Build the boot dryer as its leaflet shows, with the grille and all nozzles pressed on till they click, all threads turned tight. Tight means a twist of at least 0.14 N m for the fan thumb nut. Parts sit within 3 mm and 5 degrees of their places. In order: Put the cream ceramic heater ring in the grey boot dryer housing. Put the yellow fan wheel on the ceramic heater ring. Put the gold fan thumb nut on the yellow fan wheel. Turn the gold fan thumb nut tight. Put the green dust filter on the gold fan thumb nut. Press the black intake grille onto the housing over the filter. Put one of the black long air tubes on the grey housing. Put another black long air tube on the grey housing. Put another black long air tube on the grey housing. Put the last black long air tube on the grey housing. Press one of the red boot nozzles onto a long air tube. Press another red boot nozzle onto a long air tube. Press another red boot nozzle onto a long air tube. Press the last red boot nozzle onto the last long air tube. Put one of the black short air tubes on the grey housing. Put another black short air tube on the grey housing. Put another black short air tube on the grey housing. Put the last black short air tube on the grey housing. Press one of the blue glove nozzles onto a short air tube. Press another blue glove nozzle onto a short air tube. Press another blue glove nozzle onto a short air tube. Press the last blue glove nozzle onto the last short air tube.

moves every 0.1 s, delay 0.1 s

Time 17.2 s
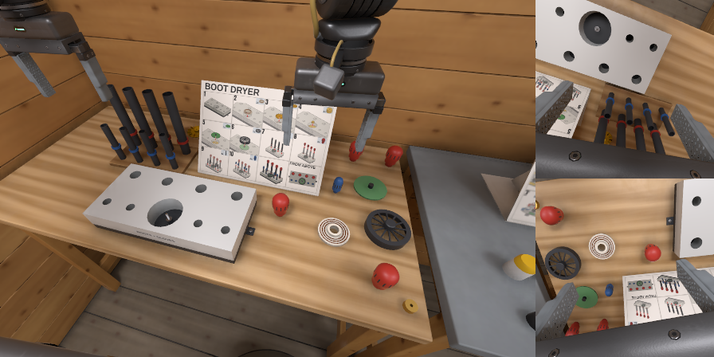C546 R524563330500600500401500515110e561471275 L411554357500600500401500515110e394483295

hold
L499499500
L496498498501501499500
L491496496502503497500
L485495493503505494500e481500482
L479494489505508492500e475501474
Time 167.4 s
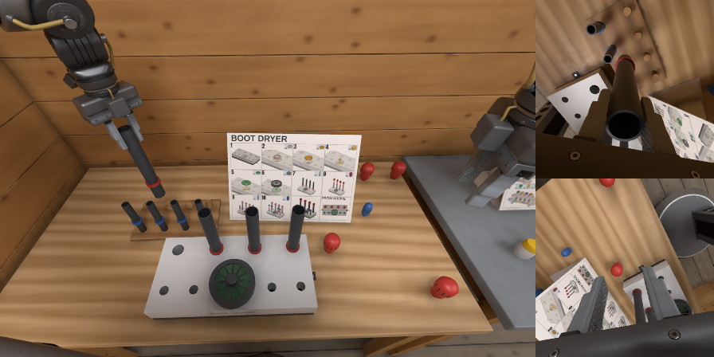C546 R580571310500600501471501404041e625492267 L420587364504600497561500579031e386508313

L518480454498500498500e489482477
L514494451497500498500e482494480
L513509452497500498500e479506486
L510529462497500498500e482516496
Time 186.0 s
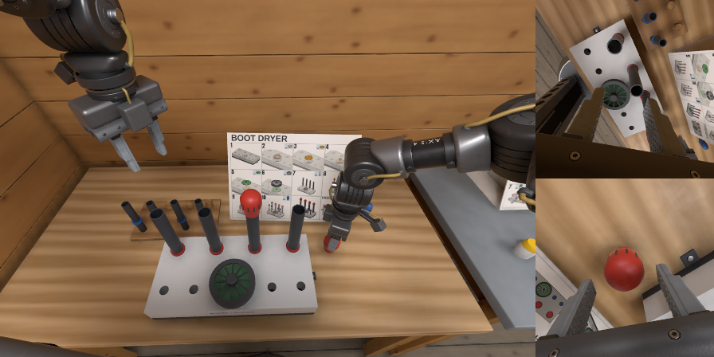C546 R549656337500600500462500408068e595549317 L447571330499600501561500579044e391491303

R501530501
R500520500
R499510499
hold
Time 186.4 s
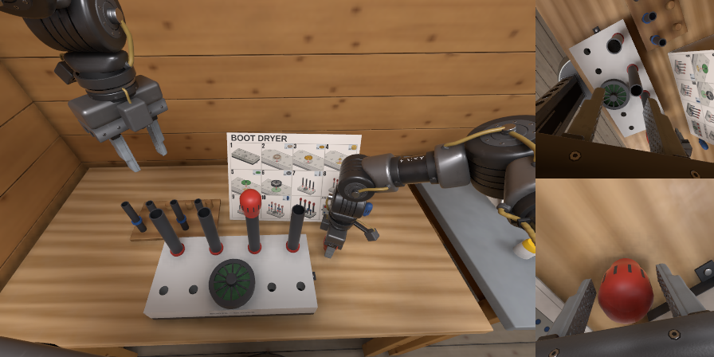C546 R549666337500600500462500408068e592559317 L447571330499600501561500579044e391491303

R500500500
R500500500500500499460
R500500500500500499460
R500500500500500500460
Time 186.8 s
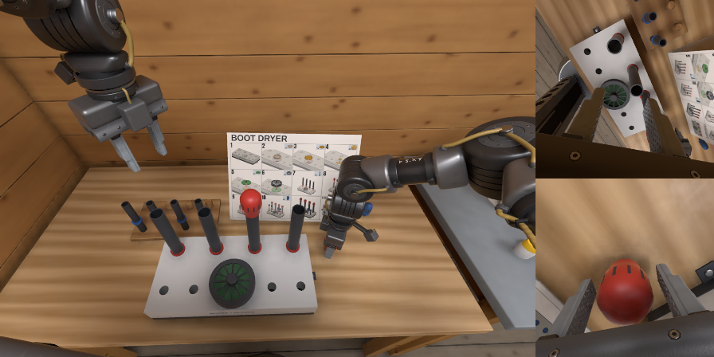C546 R549667337501600500462500408063e592559317 L447571330499600501561500579044e391491303

R501500500500500500460
R500500500500500500490
R500500500500500500490
R500500500500500500490
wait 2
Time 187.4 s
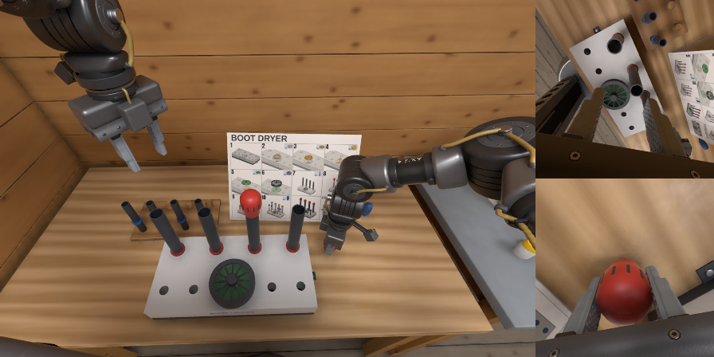C546 R549667338501600500462500408046e592559317 L447571330499600501561500579044e391491303

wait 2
R500492499
R500482499
R500470500e504476500
R499462500e505470499
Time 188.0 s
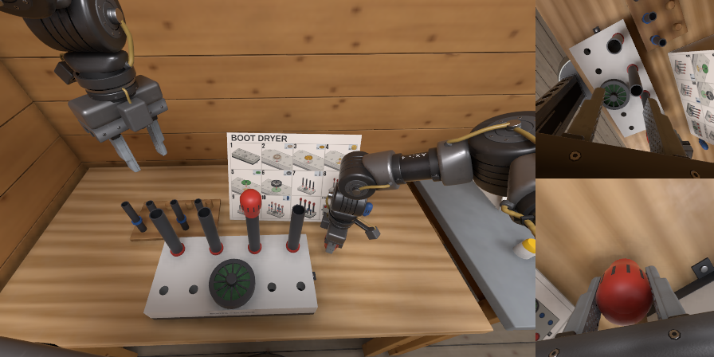C546 R549662337501600500462500408046e593557317 L447571330499600501561500579044e391491303

R498453500e503463498
R497447499
R495442500
R494443499
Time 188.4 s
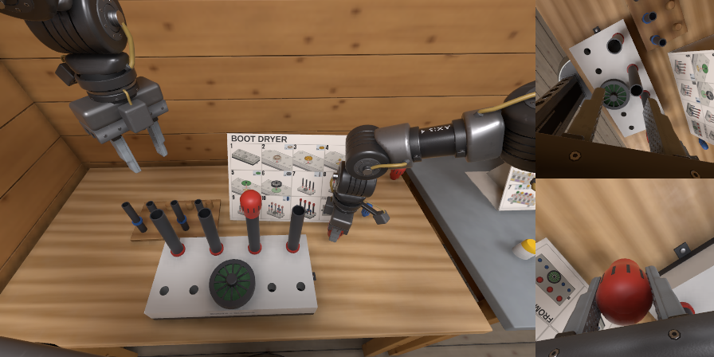C546 R548644337501600500462501408046e595544316 L447572330499600501561500579044e391492303

R492443498e498460492
R489444498e494459491
R484445497e490460491
R479447496e485464492
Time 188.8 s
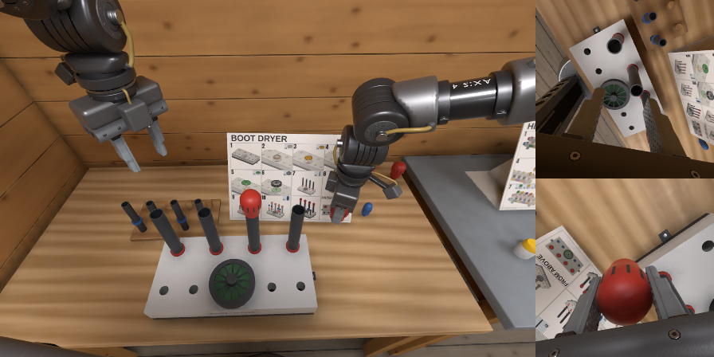C546 R544620337501600500462501408046e594527313 L447571330499600501561500579044e391491303

R470454493e478469494
R462462492
R458471492
R458478492
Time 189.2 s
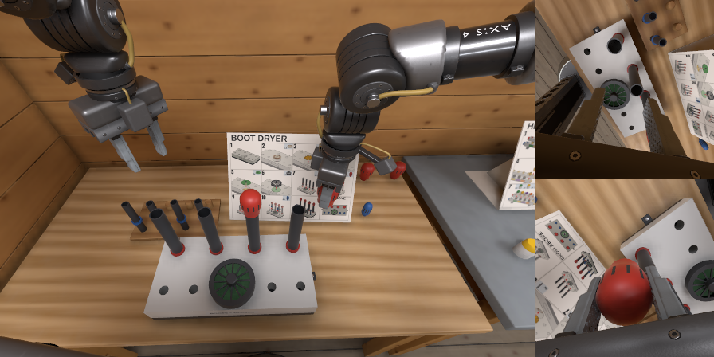C546 R531602334501600500462500408046e586514310 L447571330499600501561500579044e391491303

R465487493
R474496494
R486503497
R495508499
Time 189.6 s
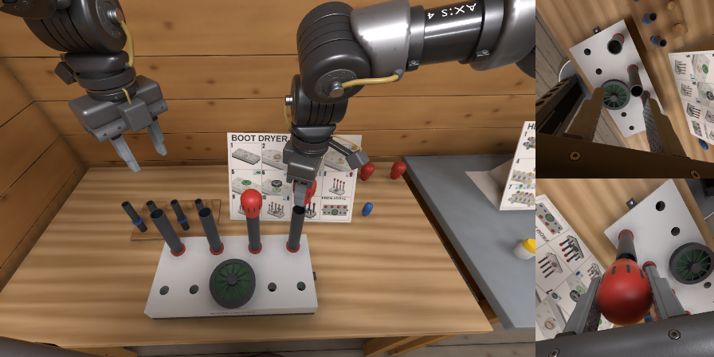C546 R519598332501600500462500408046e574510311 L447571330499600501561500579044e392491303

R500507500
hold
hold
hold
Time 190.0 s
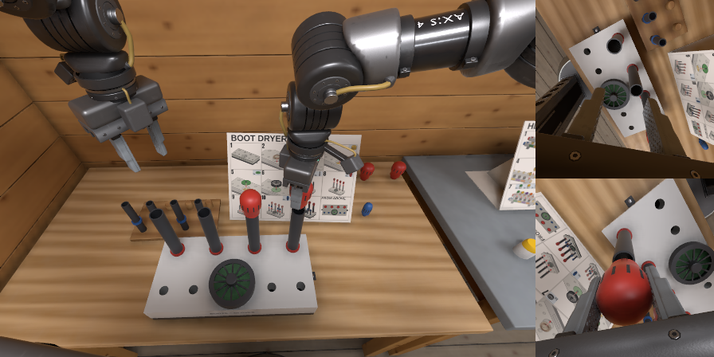C546 R518600331501600500462500408046e573512312 L447571330499600501561500579044e391491303

R501506500
R502512500
R502513500
R501510500
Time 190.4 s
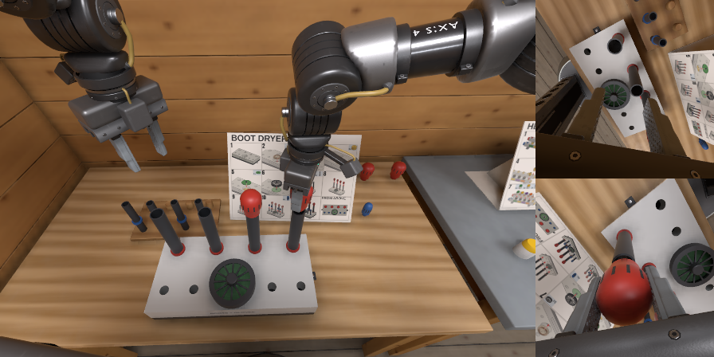C546 R518603332501600500462500408046e573514313 L447571330499600501561500579044e391491303

R500509500
R500510499e499504502
R500511500e499504502
R500512500
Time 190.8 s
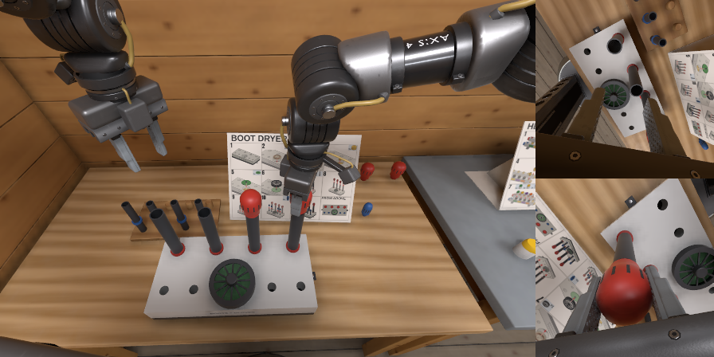C546 R518606332501600500462500408046e573516314 L447571330499600501561500579044e391491303

R500512500
R501513500
R501512500
hold
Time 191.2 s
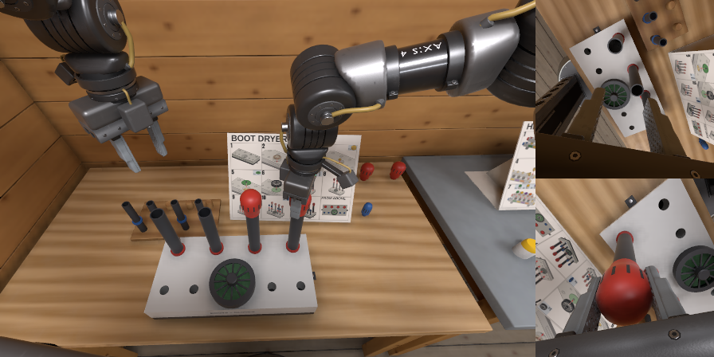C546 R518609332501600500462500408046e573518315 L447571330499600501561500579044e391492304

hold
R500502500
R500495500
R500494500
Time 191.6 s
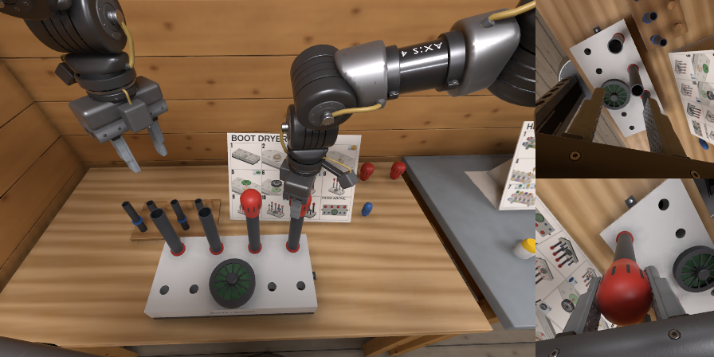C546 R518609332501600500462501408046e573518315 L447571330499600501561500579044e391491303

hold
hold
hold
R501499500
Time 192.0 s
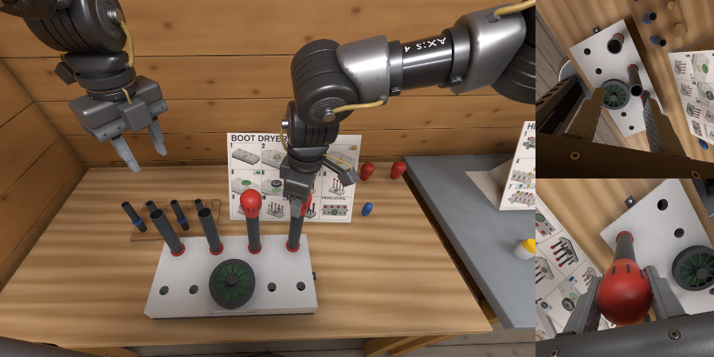C546 R518607331501600500462500408046e573517314 L447571330499600501561500579044e391491303

hold
R500501500
R500503500
R500504500
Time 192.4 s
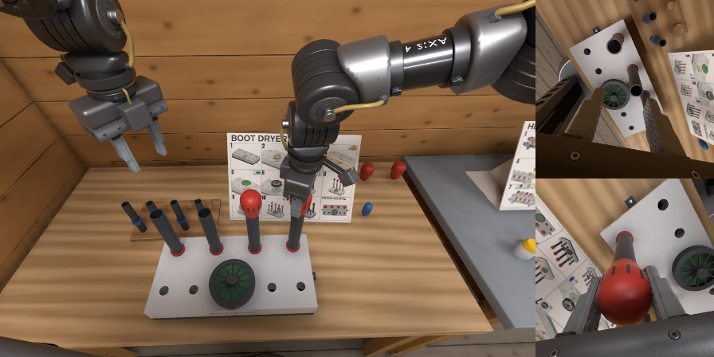C546 R518607331501600500462500408046e573517314 L447571330499600501561500579044e391491303

R500503500500500500514
R500502500
hold
hold
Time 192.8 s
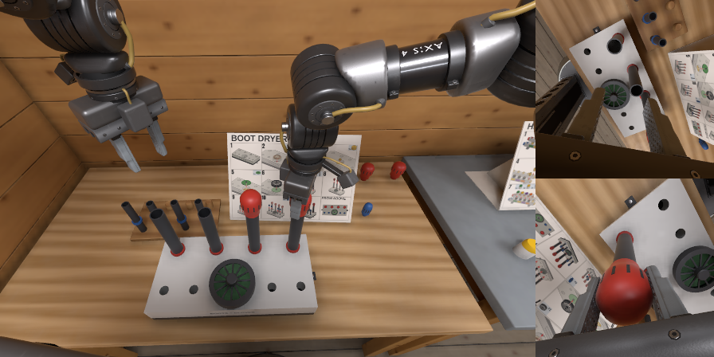C546 R518609331501600500462500408056e573518314 L447571330499600501561500579044e391491303

hold
R500494499
R500485499
R500472500
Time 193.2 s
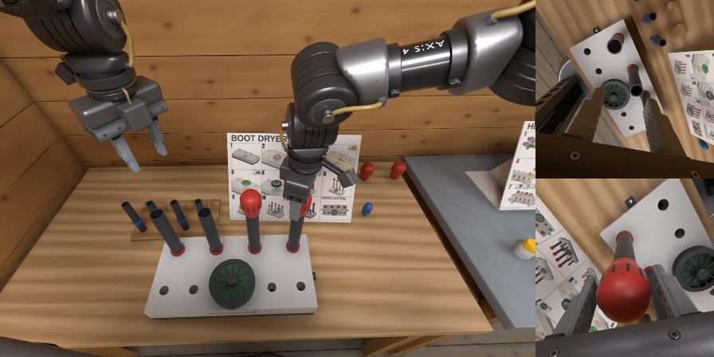C546 R518607331501600500462500408060e573517314 L447571330499600501561500579044e391491303

R500462500e498467484
R511462498e507462479
R530470494500499499500e524470480
R547483491500498499500e540484484
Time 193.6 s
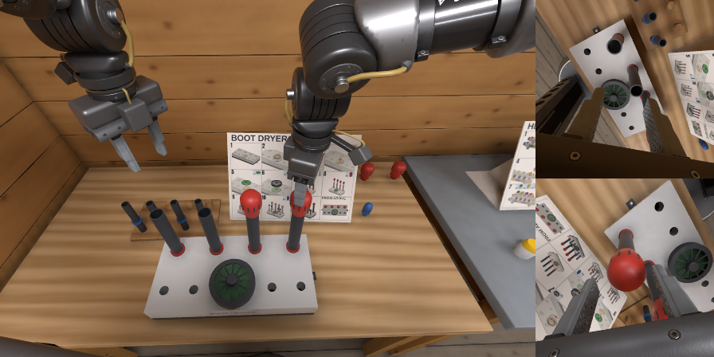C546 R521593331501600500462500408060e574506309 L447571330499600501561500579044e392491303

R557495490499498499508e547494486
R559503491499497498500e548500486
R558506491e547502484
R552505490499498498500
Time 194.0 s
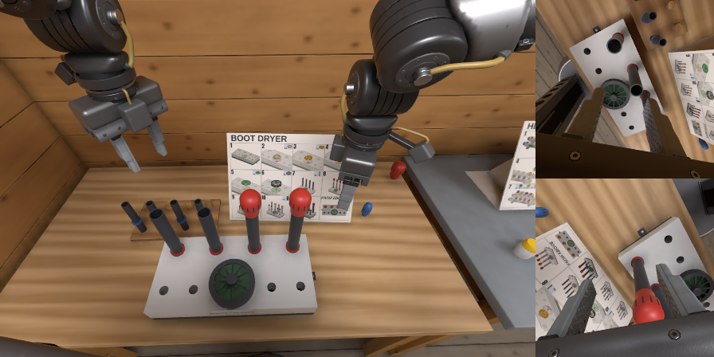C546 R543591327503600500465501406068e591502302 L447571330499600501561500579044e391491303

R545504491499498498500
R536503493
R528503495500499499500
R518502497
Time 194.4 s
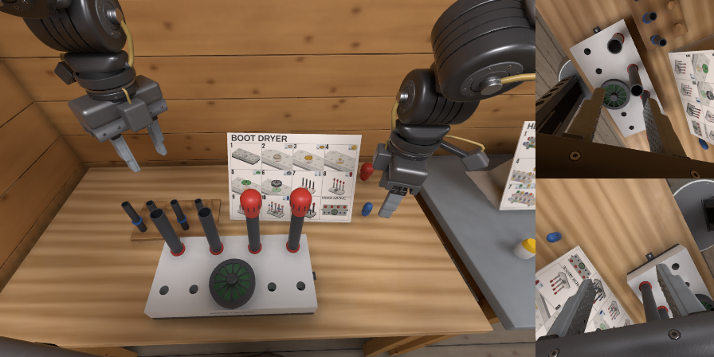C546 R560593324505600499467501406068e607503296 L447571330499600501561500579044e391491303

R508501499
hold
hold
hold
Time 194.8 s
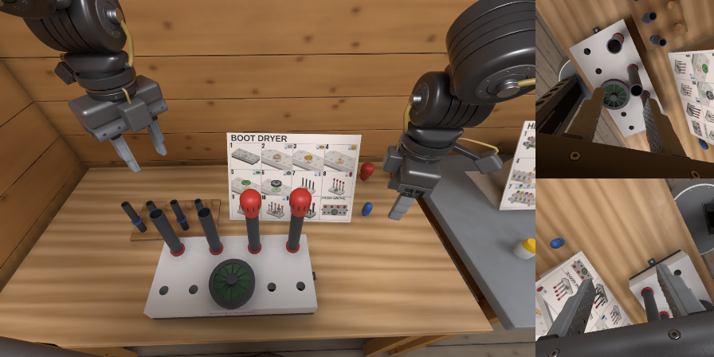C546 R564593323505600499468501405068e611504294 L447571330499600501561500579044e391491303

hold
R501500500 B502500504
B506500515
B511500530
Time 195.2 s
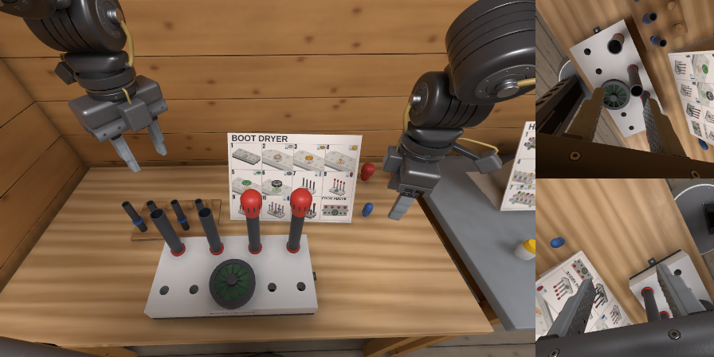C546 R564593323505600499468501405068e610504293 L447571330499600501561500579044e391491304

L498501502 B516501545
R497500503 L497501502 B521501557
R497500502499499500500 L497501501 B524501566
L498501500500499499500 B527502572
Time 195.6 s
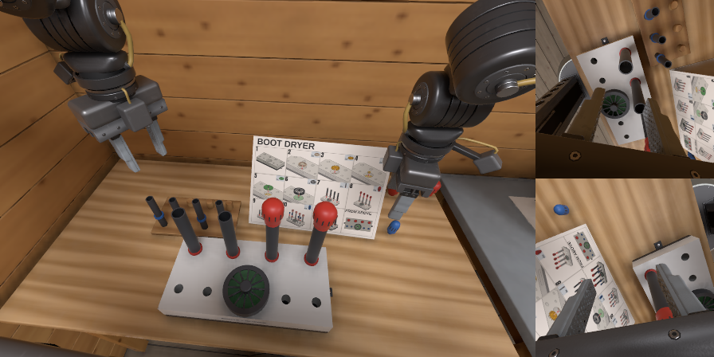C546 R563593323505600499468501405068e612504290 L447571330499600501561500579044e393491304

R499500500 L499500499 B528502576
B527502574
B526502570
B523502562
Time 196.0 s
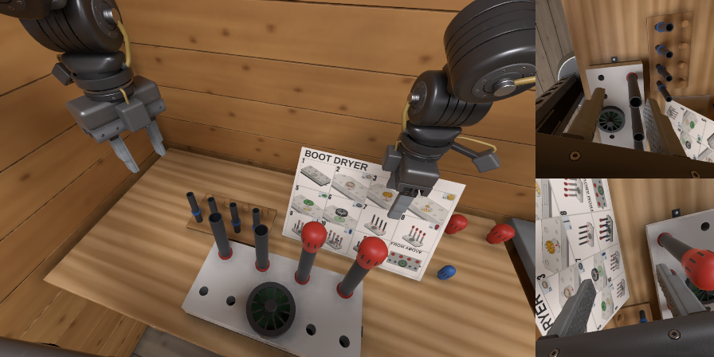C546 R563593323505600498468500405068e612504290 L446571330500600501561499579044e392492304

B520501553
R501500498 L501499499 B515501540
B510501527
R502500498 L502499499 B504500512
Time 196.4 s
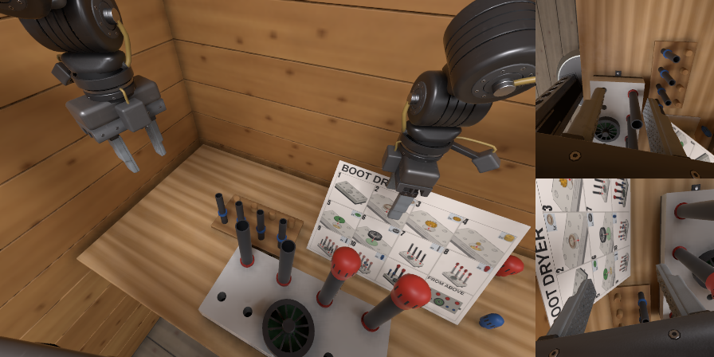C547 R563594323505600498468500405068e611504292 L447571330500600501561499579044e391492303

R503499498 L502499498500501501500
L502499498
L502499499500500500500
hold
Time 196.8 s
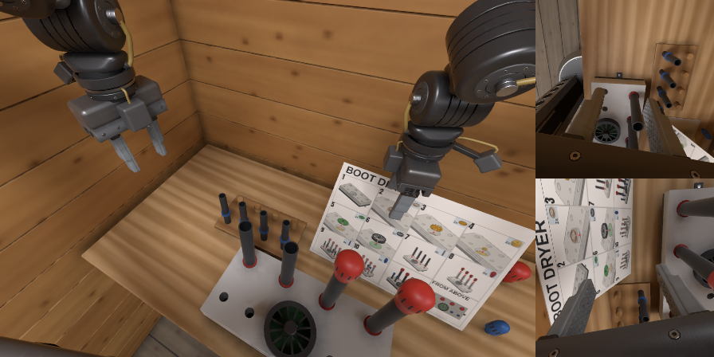C546 R564593323505600499468500405068e610504294 L447571330499600501561500579044e391491303

hold
hold
R500500499
hold
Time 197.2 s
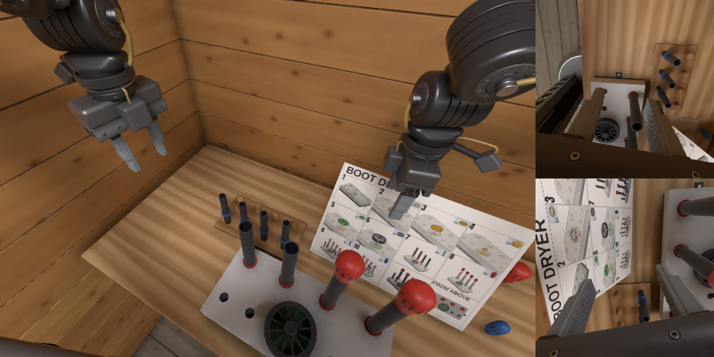C546 R564593323505600498468500405068e611504294 L447571330500600500561500579044e391492303

hold
R500500500500501500500
R501496500500500500500
R504489500e498485490
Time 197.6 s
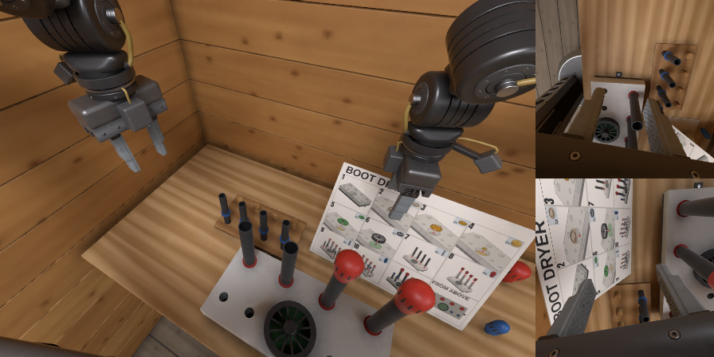C546 R564593323505600498468500405068e611504294 L447571330500600500561500579044e391492303

R513484500500499500500e502481484
R526485500500498499500e511486481
R539491500e522498480
R550499501500498499500e528504479
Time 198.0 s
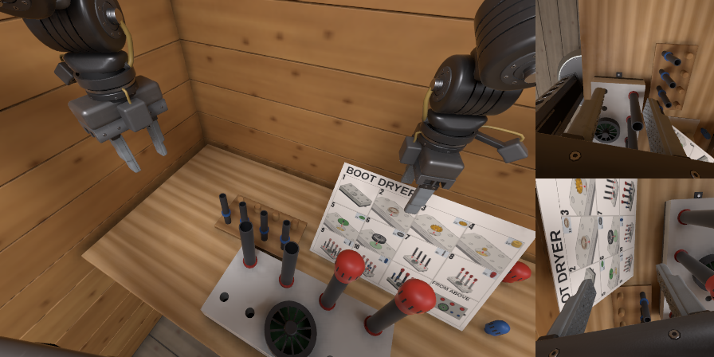C546 R571588323506600498470500405068e613499289 L447571330500600500561500579044e391492303

R556506501499498499500
R558510501499498498500
R557513500500498498500
R556514500500498498500
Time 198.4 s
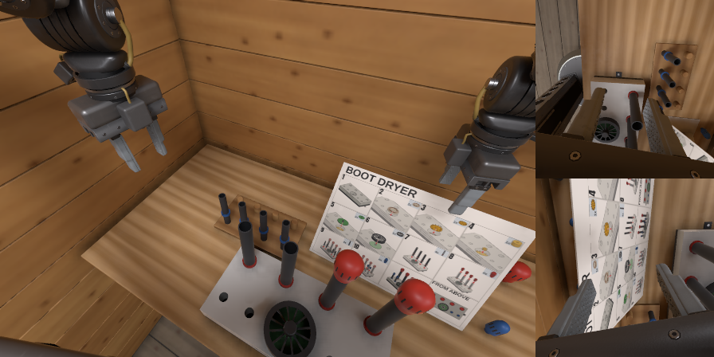C546 R593590323507600498472500404068e624502280 L447571330500600500561500579044e391492303

R556515499500498498500e524514482
R556515498500498498500e521512482
R555515497500498498500e520513482
R555515495500498498500e520515482
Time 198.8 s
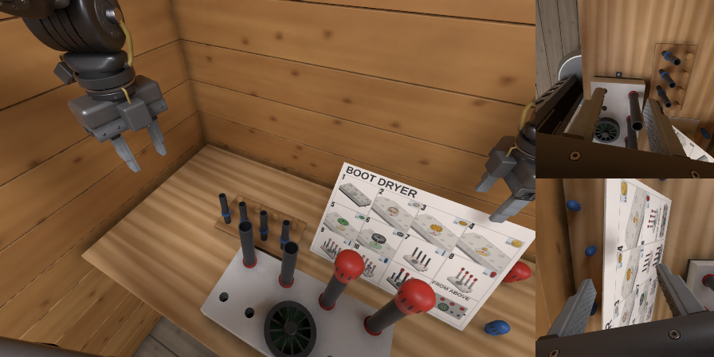C546 R616597322508600498475500403068e635508273 L447571330500600500561500579044e391492303

R555515494500498498500e521519482
R555515492
R555516490500498498500
R555516489500498498500
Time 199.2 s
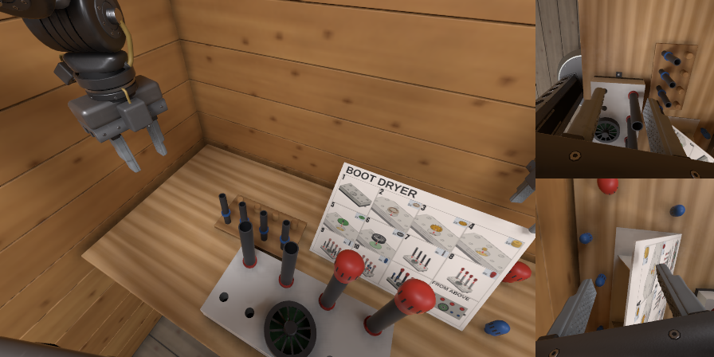C546 R638603319510599497477500403068e643516265 L447571330500600500561500579044e391492303

R554515488500498498500
R554515487500498498500
R554515485500498498500
R553515484500498498500
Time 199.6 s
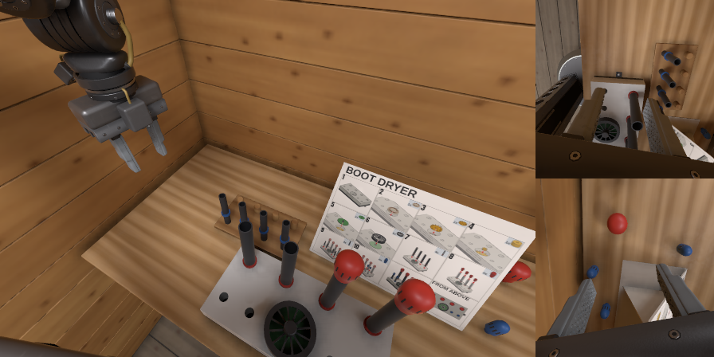C546 R660609314512599497481500402068e649523258 L447571330500600500561500579044e391492303

R552517483500498498500e510520488
R551520483500498498500e510525490
R549525483500498498500e509528492
R547529484500498498500e507529496
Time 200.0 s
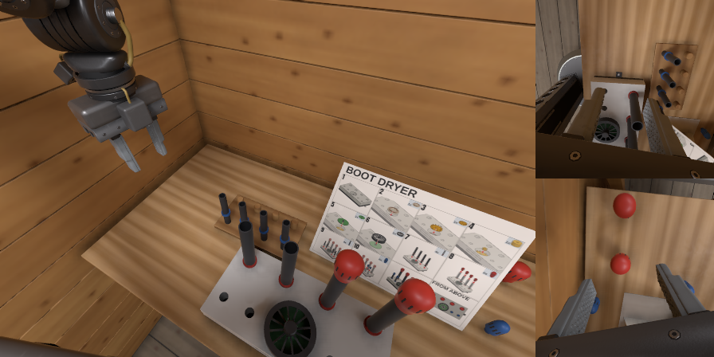C546 R681616307513599497484500401068e653531254 L447571330500600500561500579044e391492303

R542535486500498498500e505530500
R536541489500498498500e504533502
R528545491500498498500e502534506
R520546494500498498500
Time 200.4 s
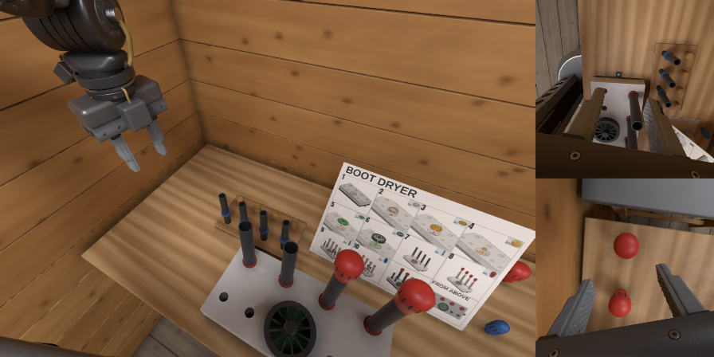C546 R697632301515599497486499401068e655543254 L447571330500600501561500579044e391492303

R512542498
R505535500501499498500
R501526500e500518501
R500517500
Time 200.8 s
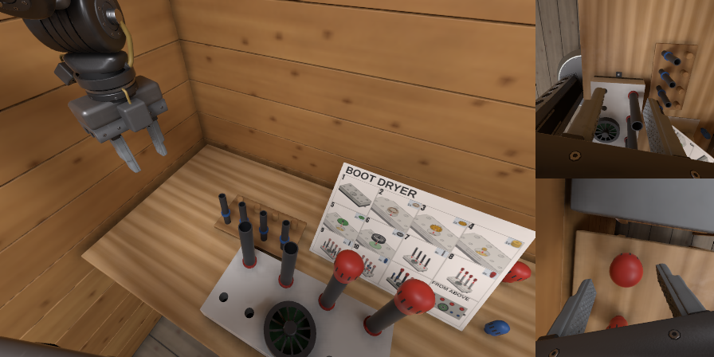C546 R701648299517599497488499401068e654553257 L447571330500600500561500579044e391492303

R500510500
hold
hold
hold
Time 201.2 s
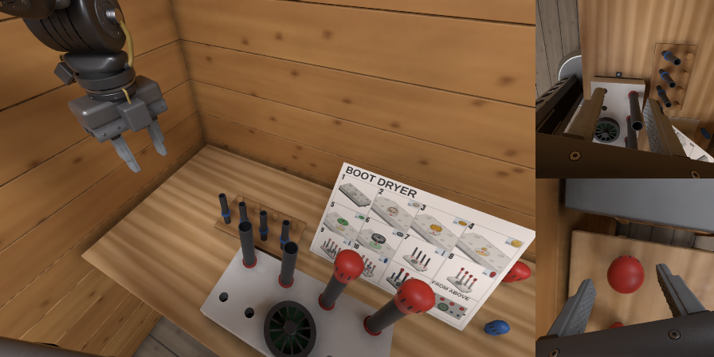C546 R701651299517598498488500401068e654557258 L447571330500600500561500579044e391492303

hold
hold
R500517501
R499533501500499500500
R499538500
